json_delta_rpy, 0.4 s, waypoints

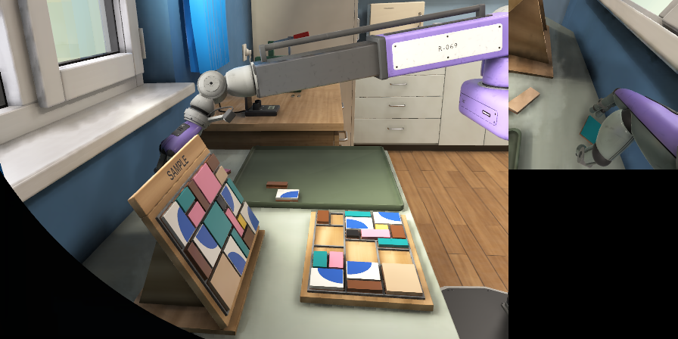R 856 203 834, 0 1 -100, 74 67 0, 61, tips 15 10 122, 24 85 123, 6 86 123, -9 32 78, -18 32 70. Base. Camera 591 1180 1205, 9 -94 -33, -100 -8 -4

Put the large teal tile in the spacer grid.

{"arm": {"position": {"x": 39.5, "y": -8.9, "z": -14.4}, "rotation": {"roll": -0.4, "pitch": -0.3, "yaw": -2.0}, "grip": 0.66, "thumb": {"thumb_x": 0.0, "thumb_y": -0.2, "thumb_z": 0.0}, "index": {"index_x": 0.0, "index_y": 0.0, "index_z": 0.2}, "middle": {"middle_x": 0.0, "middle_y": 0.2, "middle_z": 0.0}, "ring": {"ring_x": 0.0, "ring_y": -0.3, "ring_z": -1.1}, "little": {"little_x": 0.3, "little_y": 0.5, "little_z": -0.1}}, "base": {"forward": 0.2, "left": -0.1, "turn_left": 0.0}}
